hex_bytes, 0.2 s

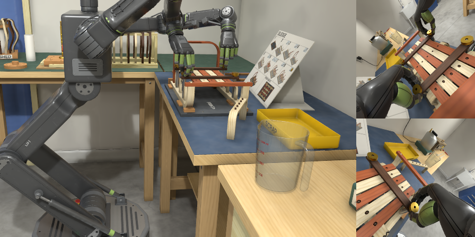R 36 292 1394, -1 100 -1, 46 0 -89, 20, tips 16 30 124, 24 66 125, 6 65 124, -10 40 63, -21 39 57. L 205 291 1590, 0 100 0, 4 0 100, 19, tips 14 -29 124, 24 -63 126, 6 -65 126, -10 -40 64, -21 -39 58. Base. Camera 1264, 1 33 95, 100 -4 0

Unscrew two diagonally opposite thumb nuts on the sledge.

7FF8048077FA7FC47CF207FB8118048008008008008008008017FF7DD7FE8047F08017F68047FC805495F428008008008008008008008008008007FF7E98007F97E9800800800
